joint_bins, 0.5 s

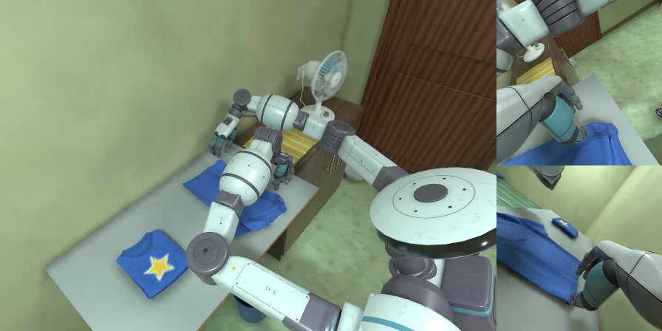R joints 117 39 -69 49 -54 82 103, 934 -281 87, 7 28 -96, 9 96 28, 42, tips 21 26 153, 30 89 154, 6 89 155. L joints 122 7 -77 92 94 -81 -10, 611 -249 89, -4 25 -97, 10 96 25, 42, tips 22 -26 153, 30 -89 155, 6 -89 154. Torso joints 287. Camera 267 518 970, 40 -61 -69, -84 -54 0

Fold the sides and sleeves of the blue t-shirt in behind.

133 127 126 130 124 129 135 91 128 128 128 128 128 128 128 128 128 129 133 133 132 130 128 127 91 128 128 128 128 128 128 128 128 128 128
